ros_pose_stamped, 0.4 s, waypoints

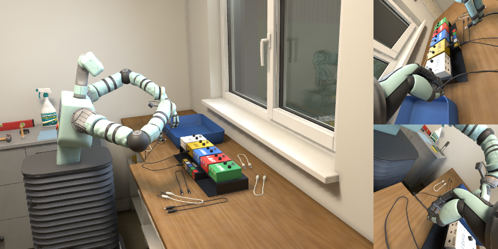R 444 -176 152, -1 0 -100, -8 100 0, 5, tips 13 30 104, 20 47 105, 6 48 105. L 565 4 153, 0 -1 -100, -57 82 -1, 5, tips 13 -30 104, 21 -46 105, 5 -48 105. Base. Camera 8 -2089 804, 28 92 -29, 95 -31 -5
right_pose: {position: {x: 0.4444, y: -0.1758, z: 0.1518}, orientation: {x: 0.041, y: -0.999, z: 0.001, w: 0.004}}
right_gripper: {position: 0.0048}
right_thumb: {thumb_x: 0.0127, thumb_y: 0.0297, thumb_z: 0.1043}
right_index: {index_x: 0.0201, index_y: 0.0465, index_z: 0.1051}
right_middle: {middle_x: 0.0057, middle_y: 0.0476, middle_z: 0.1052}
left_pose: {position: {x: 0.5649, y: 0.0045, z: 0.1528}, orientation: {x: 0.298, y: -0.955, z: 0.003, w: 0.002}}
left_gripper: {position: 0.0049}
left_thumb: {thumb_x: 0.0128, thumb_y: -0.0297, thumb_z: 0.1040}
left_index: {index_x: 0.0208, index_y: -0.0464, index_z: 0.1055}
left_middle: {middle_x: 0.0051, middle_y: -0.0481, middle_z: 0.1053}
base: {forward: 0.0000, left: 0.0000, turn_left: 0.000}

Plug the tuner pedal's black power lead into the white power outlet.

right_pose: {position: {x: 0.4478, y: -0.1979, z: 0.1468}, orientation: {x: 0.043, y: -0.999, z: 0.002, w: 0.005}}
right_gripper: {position: 0.0000}
right_thumb: {thumb_x: 0.0146, thumb_y: 0.0485, thumb_z: 0.0966}
right_index: {index_x: 0.0182, index_y: 0.0386, index_z: 0.1024}
right_middle: {middle_x: 0.0043, middle_y: 0.0384, middle_z: 0.1009}
left_pose: {position: {x: 0.5746, y: -0.0144, z: 0.1528}, orientation: {x: 0.304, y: -0.953, z: 0.004, w: 0.006}}
left_gripper: {position: 0.0000}
left_thumb: {thumb_x: 0.0147, thumb_y: -0.0484, thumb_z: 0.0964}
left_index: {index_x: 0.0179, index_y: -0.0382, index_z: 0.1015}
left_middle: {middle_x: 0.0043, middle_y: -0.0395, middle_z: 0.1005}
base: {forward: 0.0000, left: -0.0003, turn_left: 0.000}
